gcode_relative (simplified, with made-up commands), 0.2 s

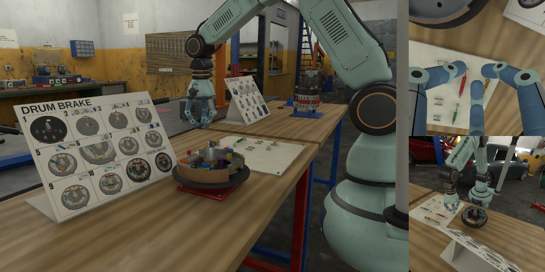R 492 -39 151, 0 -1 -100, 96 -27 0, 21, tips 0 -24 145, 13 8 144, -14 8 144. Base. Camera -9 787 355, 49 -83 -25, -86 -51 -1

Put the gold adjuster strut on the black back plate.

G91 G1 X10.2 Y-21.6 Z-7.1 A0.2 B0.3 C2.1 S0.3
M100 (thumb) 0.0 4.2 0.2
M100 (index) 0.8 0.8 0.4
M100 (middle) -1.4 1.3 1.4
